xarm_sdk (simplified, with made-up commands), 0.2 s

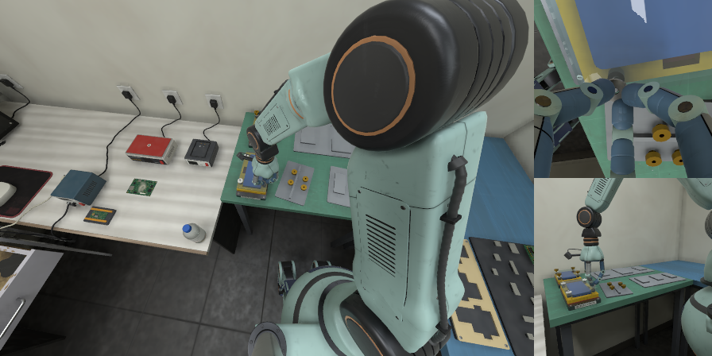R 370 214 894, 0 0 -100, 65 -76 0, 6, tips 0 -16 147, 7 4 146, -8 4 147. Base. Camera 39 210 1503, 49 0 -87, -1 -100 0
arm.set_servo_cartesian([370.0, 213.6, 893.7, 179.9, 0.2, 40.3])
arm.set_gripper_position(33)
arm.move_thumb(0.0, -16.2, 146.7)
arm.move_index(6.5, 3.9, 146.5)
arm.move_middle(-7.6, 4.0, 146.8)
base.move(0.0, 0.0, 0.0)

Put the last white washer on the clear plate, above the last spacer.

arm.set_servo_cartesian([370.0, 213.6, 890.2, 179.9, 0.2, 40.3])
arm.set_gripper_position(0)
arm.move_thumb(0.0, -12.5, 145.2)
arm.move_index(2.5, 1.7, 144.1)
arm.move_middle(-2.8, 1.0, 144.2)
